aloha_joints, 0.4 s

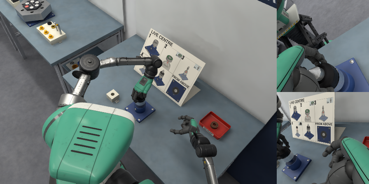R joints 53 60 -47 123 -95 41 -126, 458 -33 200, -21 79 -57, 97 25 -1, 43, tips 15 7 124, 15 86 125, 6 44 74, -10 40 66, -21 39 59. L joints 111 39 -111 74 126 -109 -141, 479 243 136, 0 -1 -100, 100 10 0, 49, tips 15 -15 124, 24 -79 125, 6 -80 125, -10 -43 56, -22 -42 51. Torso joints 225. Base. Camera -60 -335 1170, 42 46 -78, 74 -68 0
[1.932, 0.687, -1.942, 1.289, 2.195, -1.903, -2.463, 0.51, 0.015, -0.015, 0.124, 0.024, -0.079, 0.125, 0.006, -0.080, 0.125, -0.010, -0.043, 0.056, -0.022, -0.042, 0.051, 0.929, 1.043, -0.828, 2.146, -1.657, 0.712, -2.194, 0.45, 0.015, 0.007, 0.124, 0.015, 0.086, 0.125, 0.006, 0.044, 0.074, -0.010, 0.040, 0.066, -0.021, 0.039, 0.059, 0.225, 0.000, 0.000, 0.000]

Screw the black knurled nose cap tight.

[1.930, 0.679, -1.942, 1.283, 2.191, -1.911, -2.469, 0.36, 0.016, -0.054, 0.112, 0.022, -0.059, 0.121, 0.006, -0.059, 0.119, -0.011, -0.043, 0.055, -0.021, -0.042, 0.051, 0.929, 1.043, -0.827, 2.145, -1.655, 0.712, -2.196, 0.45, 0.015, 0.007, 0.124, 0.015, 0.086, 0.125, 0.006, 0.044, 0.074, -0.010, 0.041, 0.065, -0.021, 0.039, 0.059, 0.225, 0.000, 0.000, 0.000]
